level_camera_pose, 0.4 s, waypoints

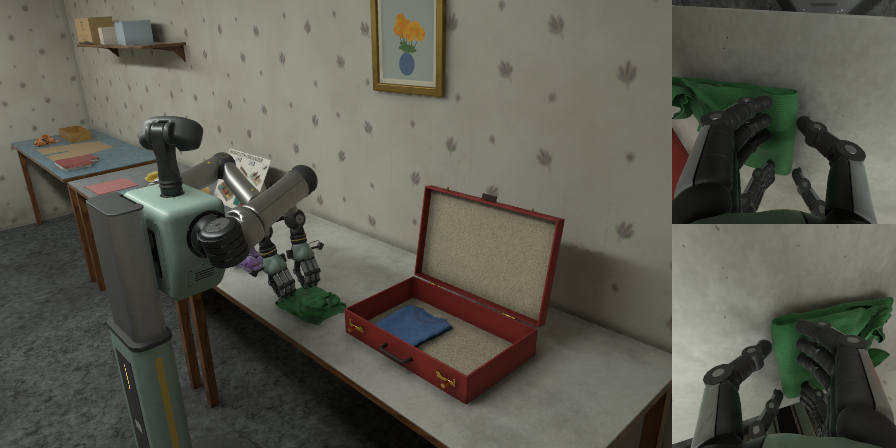R -160 909 1768, 12 96 -26, 63 -27 -73, 28, tips 0 -23 145, 23 22 146, 0 22 146, -23 22 146. L -239 909 1692, 23 96 -15, -62 26 74, 29, tips 0 24 145, 23 -22 147, 0 -22 147, -23 -22 146. Base. Camera 949, -2 36 93, 100 6 0
R460727692512596474563473427028t500500500i500500500m500500500r500500500 L440727673523596485438526574029t500500500i500500500m500500500r500500500 B500500500

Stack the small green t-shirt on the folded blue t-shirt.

R460732692512596475563473427027i500500499m500500499r500500499 L440732673524596485438527574029t500501500
